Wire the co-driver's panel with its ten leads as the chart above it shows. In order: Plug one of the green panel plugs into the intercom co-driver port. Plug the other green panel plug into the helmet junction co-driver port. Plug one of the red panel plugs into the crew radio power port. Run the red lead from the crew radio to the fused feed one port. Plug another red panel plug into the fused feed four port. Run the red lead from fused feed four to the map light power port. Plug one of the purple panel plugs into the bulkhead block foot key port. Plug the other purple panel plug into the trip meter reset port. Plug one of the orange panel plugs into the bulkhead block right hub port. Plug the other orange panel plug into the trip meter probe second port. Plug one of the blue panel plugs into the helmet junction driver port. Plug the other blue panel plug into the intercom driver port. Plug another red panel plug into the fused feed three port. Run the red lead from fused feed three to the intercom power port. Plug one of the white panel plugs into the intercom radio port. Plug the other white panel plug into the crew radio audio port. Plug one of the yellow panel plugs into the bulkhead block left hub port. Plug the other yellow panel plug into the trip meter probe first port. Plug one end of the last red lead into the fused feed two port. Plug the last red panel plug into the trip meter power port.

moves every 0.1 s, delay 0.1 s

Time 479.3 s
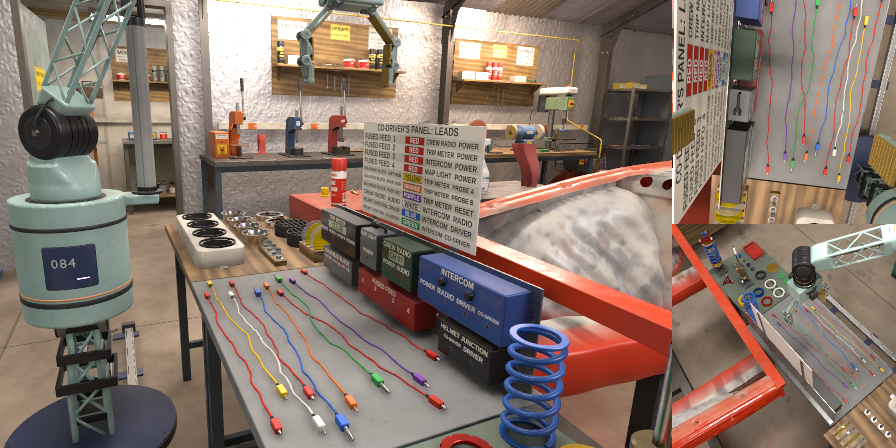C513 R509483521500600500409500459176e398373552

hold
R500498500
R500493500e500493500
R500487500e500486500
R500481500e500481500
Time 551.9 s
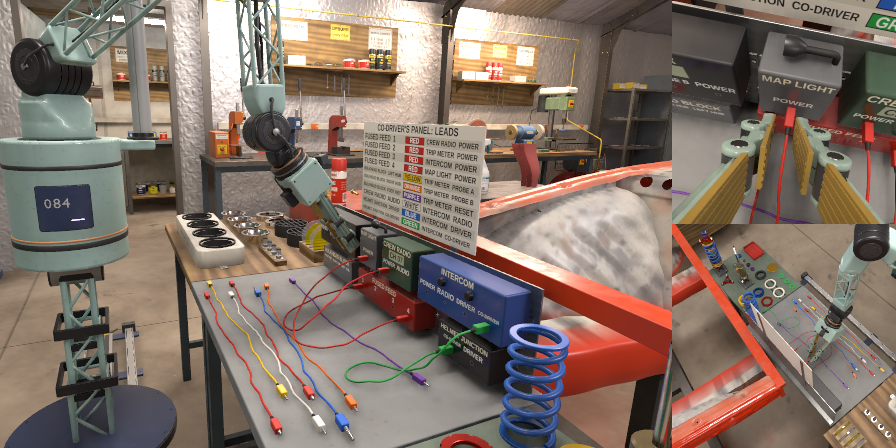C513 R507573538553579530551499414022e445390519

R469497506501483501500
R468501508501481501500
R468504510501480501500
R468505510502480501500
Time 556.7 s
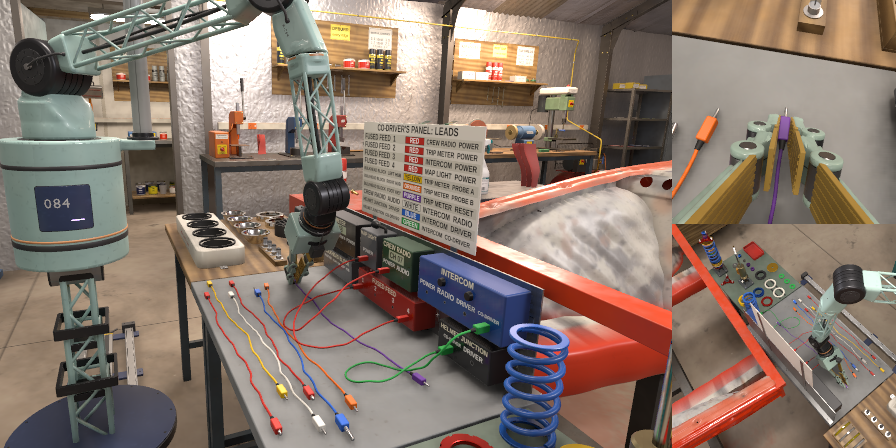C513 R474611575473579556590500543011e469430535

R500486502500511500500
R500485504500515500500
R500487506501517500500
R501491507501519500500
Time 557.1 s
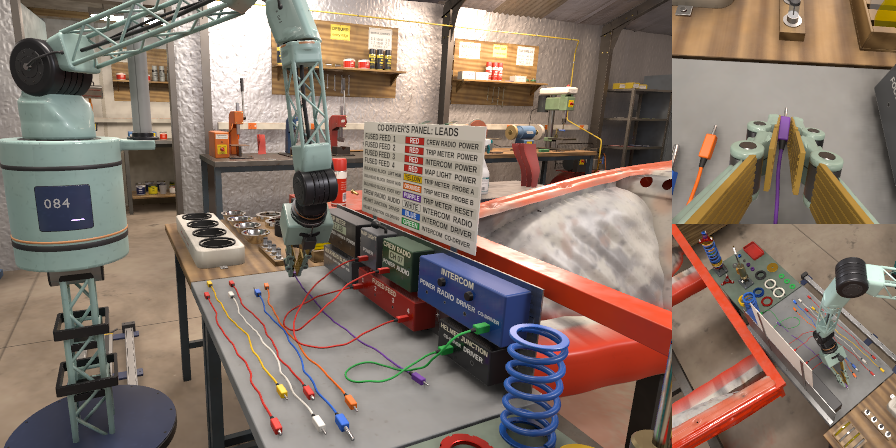C513 R474605576484579559597501525011e465421532

R500494508501519500500
R500495509501519499500
R500495508501519499500
R500495508501519500500
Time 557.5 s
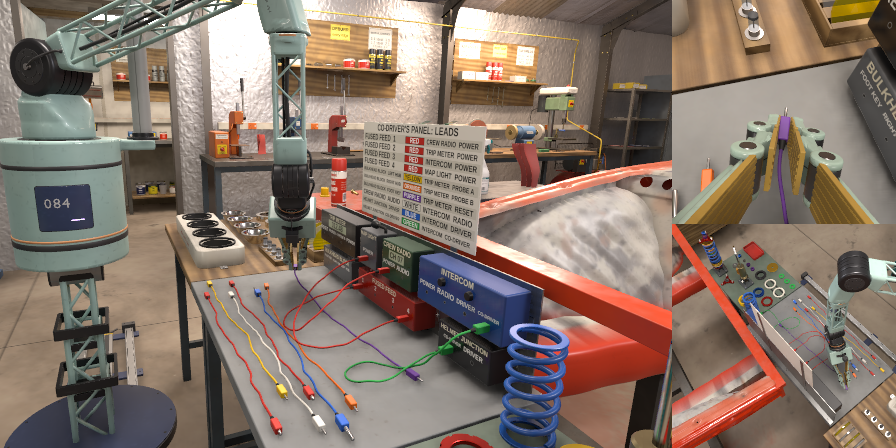C513 R474602579500579561600500500011e463418531

R500495509501519500500
R500495509500519500500
R500495509500519500500
R500496509500519500500
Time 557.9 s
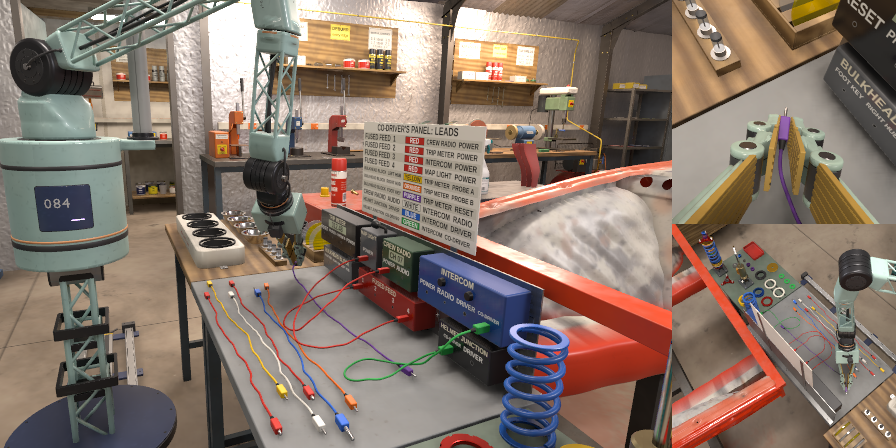C513 R474600583519579558595500468011e463415533

R500496508500519499500
R501496508500519499500
R503497508501519499500
R505501508500519500500
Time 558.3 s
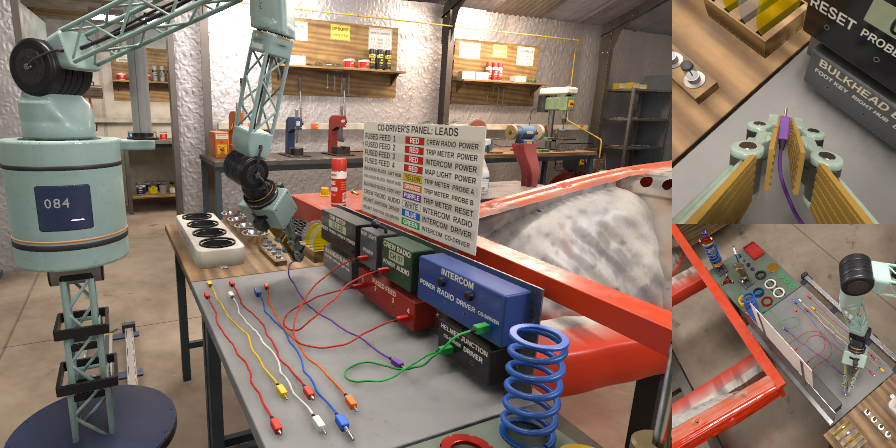C513 R474598587533579551584500445011e464415539

R507504507500519500500
R509507507500519499500
R512508506499519499500
R514508506499518499500
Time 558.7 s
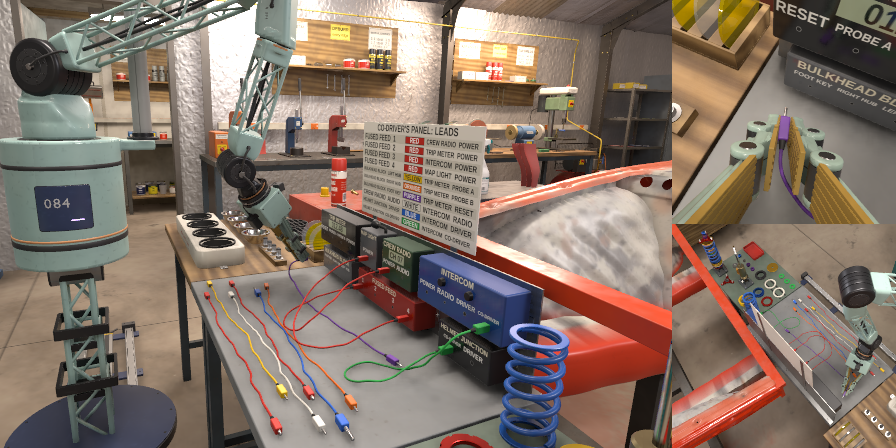C513 R476599589546579541565501424011e468419550

R514508507499517499500
R513507507499513499500
R513504507499509499500
R510502505499505500500
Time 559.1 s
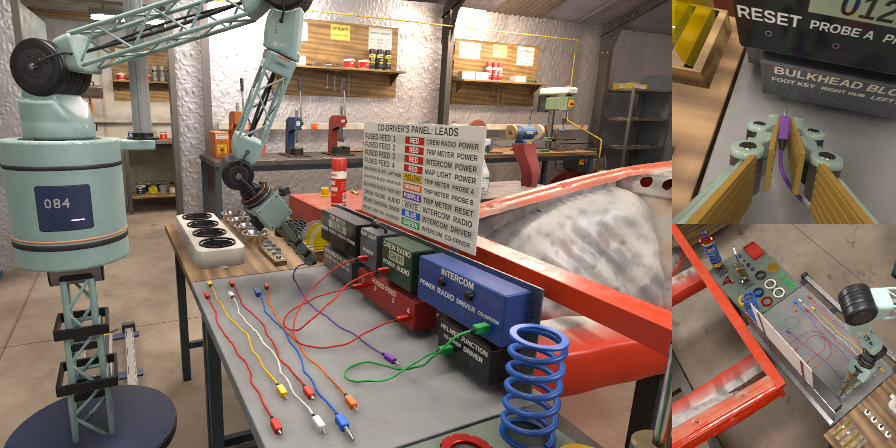C513 R483603592555579528545501411011e472424568

R507501504
hold
hold
hold
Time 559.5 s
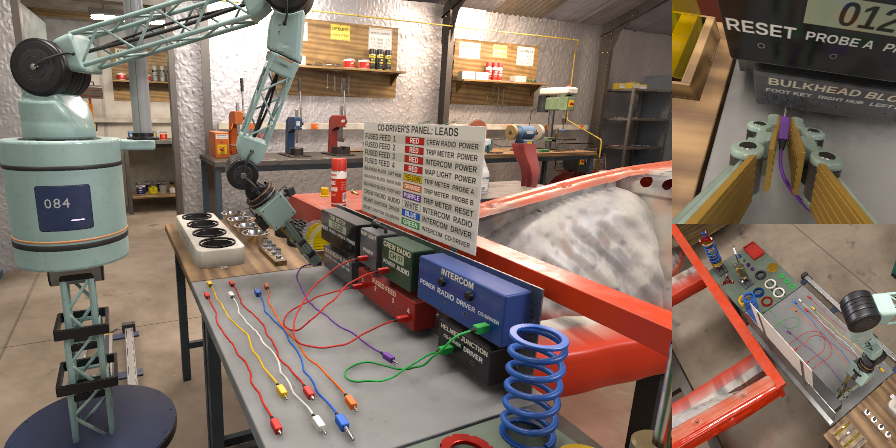C513 R485603593556579526542500409011e471423571

hold
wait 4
R502500500
R504500501
R506500503
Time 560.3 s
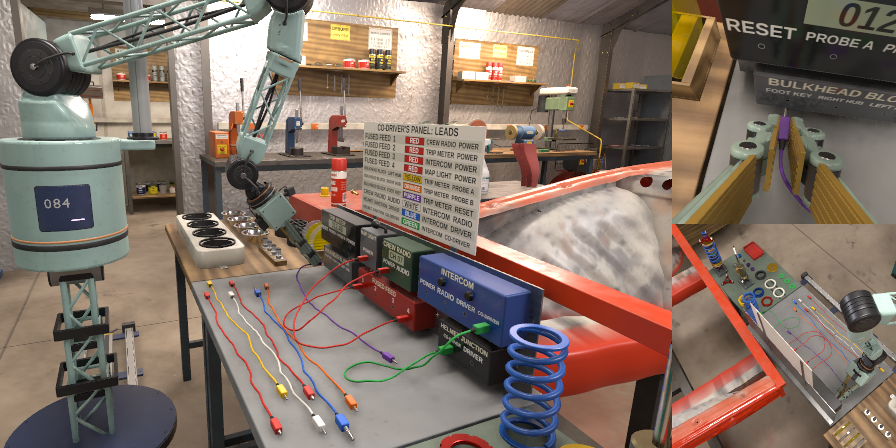C513 R486603593556579526542500409011e471423571

R508500504
R511500505
R512499505
R512500506
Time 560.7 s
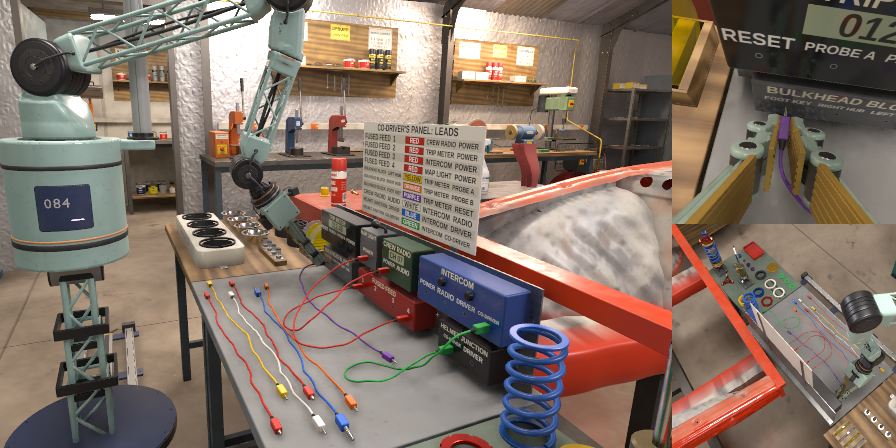C513 R489603595555579526542500409011e471422573

R510500505500501499500
hold
hold
hold
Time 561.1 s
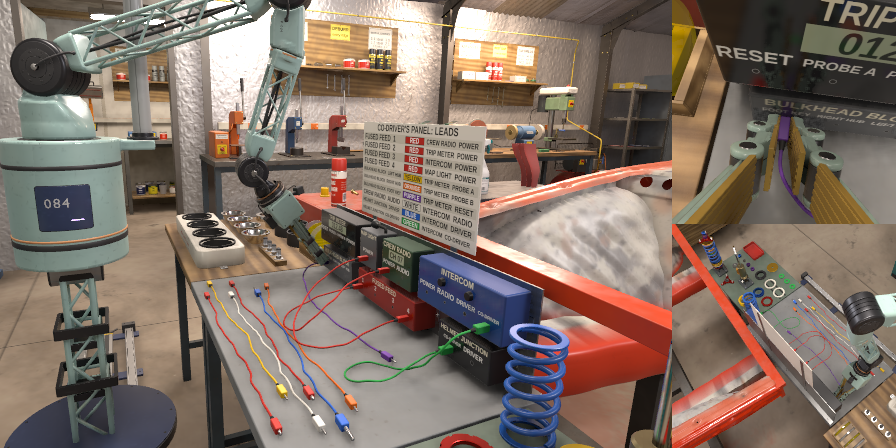C513 R491603596555580525541500409011e471420575

hold
R503500501501500498510
R501500500501500498511
hold
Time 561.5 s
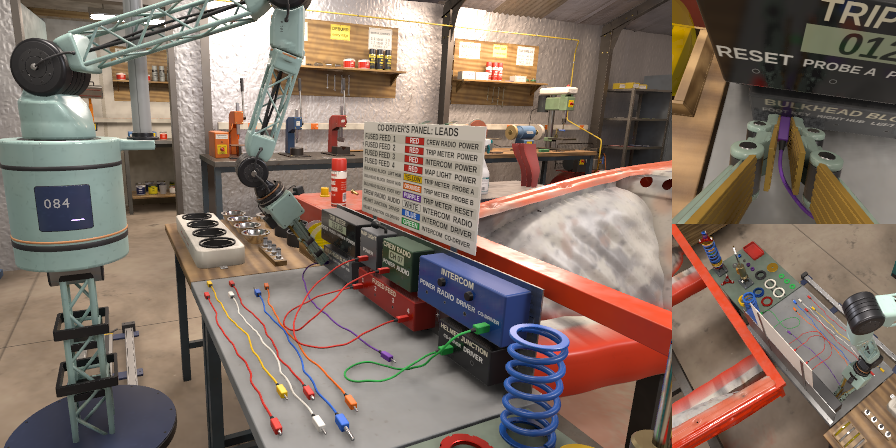C513 R491603596555579525541500409013e471421575

hold
hold
R499500500
R496498498
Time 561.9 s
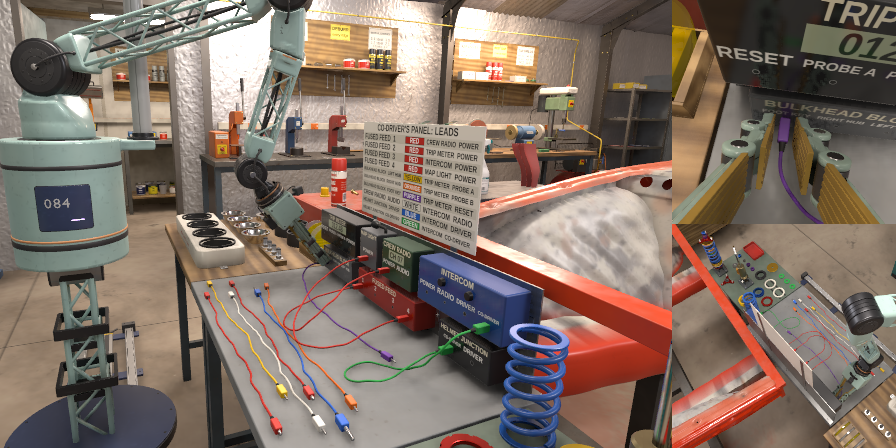C513 R491603596556579526541500409022e471422574

R491496496
R485492493
R479488490
R477482486500501500500
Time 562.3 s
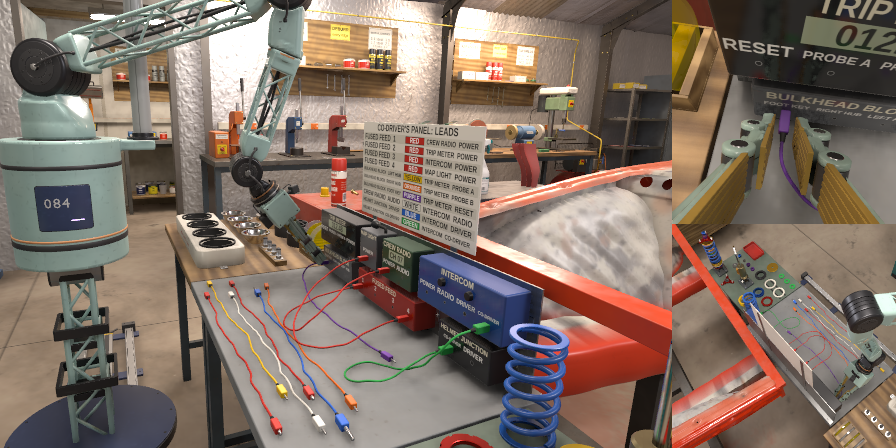C513 R486600594556579526541500409022e470420571

R479476482500504500500
R487469477500507500500
R495465473500510500500
R505465468500513500500
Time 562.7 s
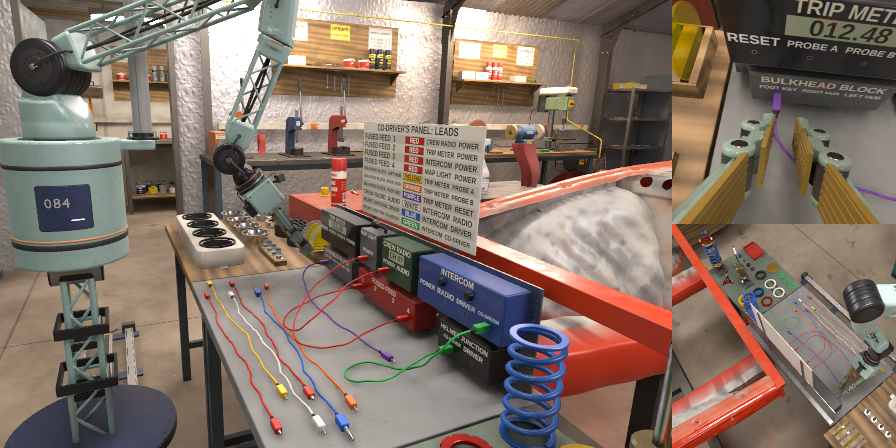C513 R478589585558579521534500406022e466408564

R512468464500515500500
R516475460500515501500
R518482455499516501500
R520490452499516500500
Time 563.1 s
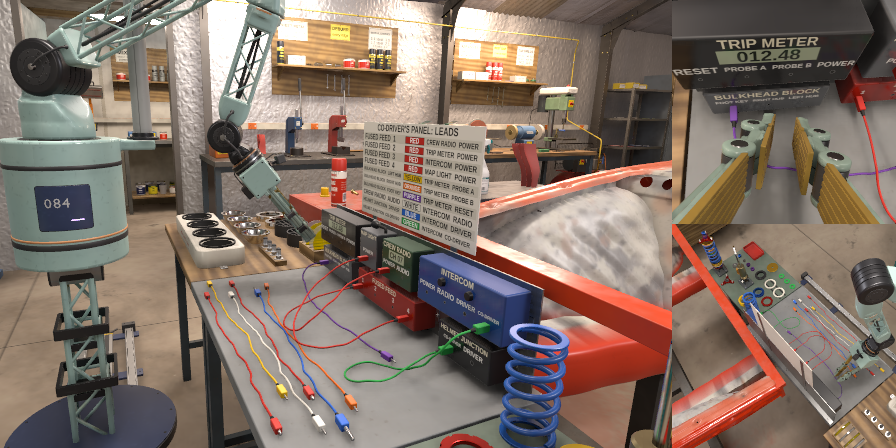C513 R482577571561579511517501401022e460396559

R521495450499516500500
R522499448498517500500
R522500448498517500500
R521499448498517500500
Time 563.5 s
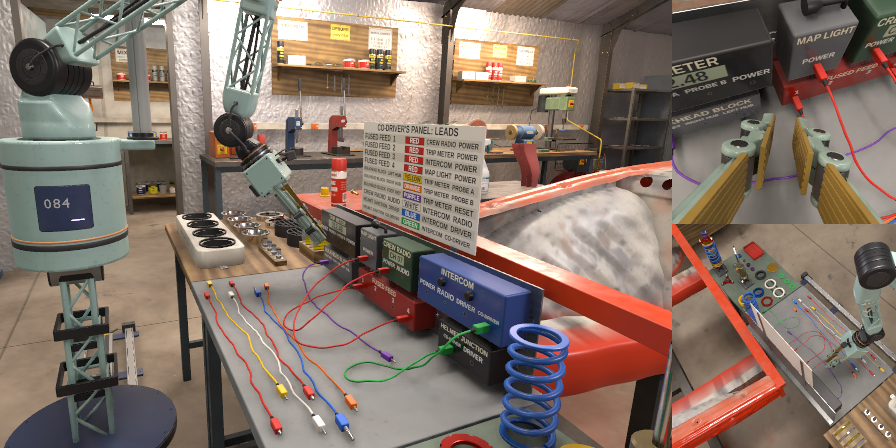C513 R492575547561579496491501400022e455391547

R521499447498517500500
R521499448498516500500
R521499448499516500500
R521499448499517500500
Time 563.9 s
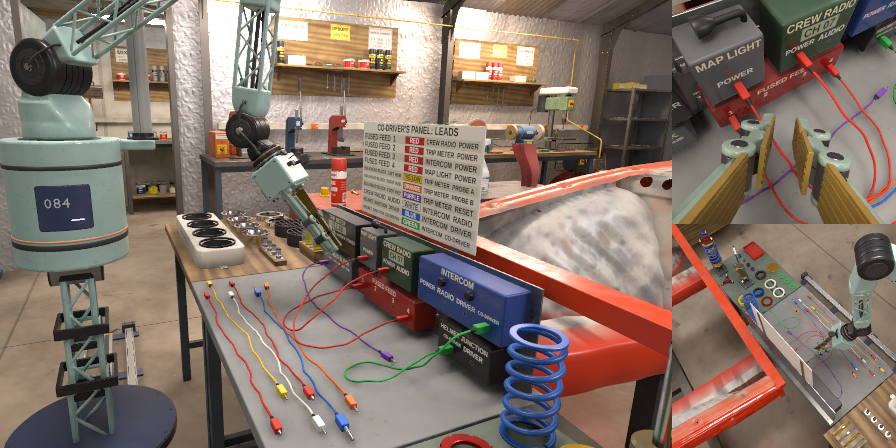C513 R500575528559579484472501404022e453390541

R521500449498517500500
R521502449498517500500
R521503448498517500500
R521508451498516500500
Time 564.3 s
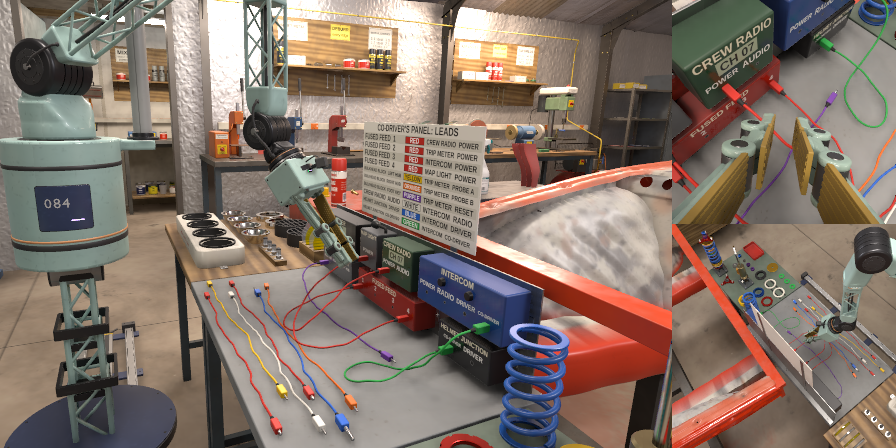C513 R510576502552579469448502415022e451392532

R521515455498516500500
R520523460498515500500
R521530465498514500500
R519536471498512499500
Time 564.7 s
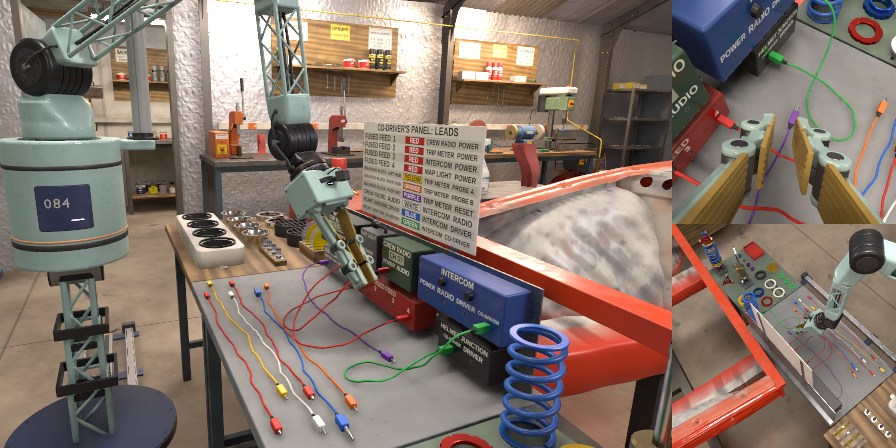C513 R518582485545580460432501426022e454399528

R517538476498511499500
R513534481498509499500
R510527486499507499500
R506518492499505499500
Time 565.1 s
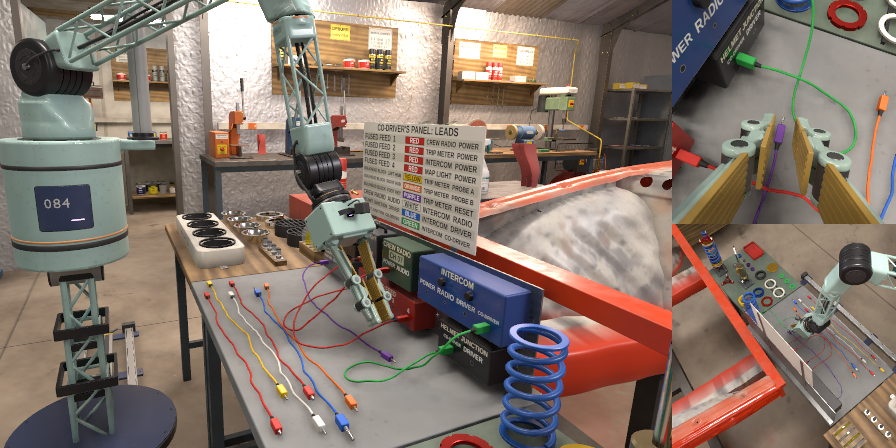C513 R525599474537580452421500439022e462420525

R504511496499503499500
R501506499
hold
hold
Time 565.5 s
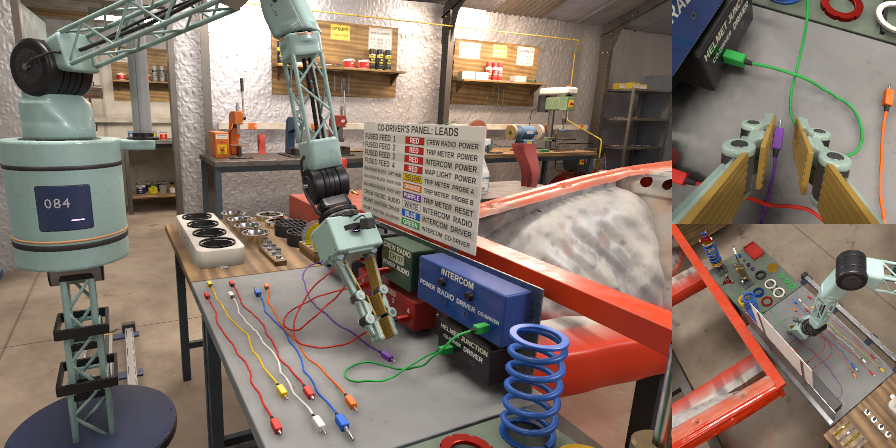C513 R526603472535579450418500442022e464423525

hold
R501500500
hold
R501500500
R501500500
hold
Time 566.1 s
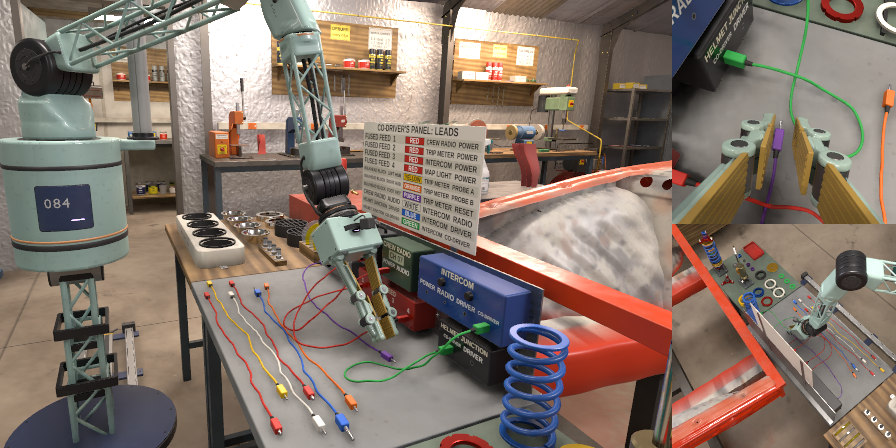C513 R527603472536579450418500442022e464423525

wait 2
R501504501
R502510502
R502516502
R501519502
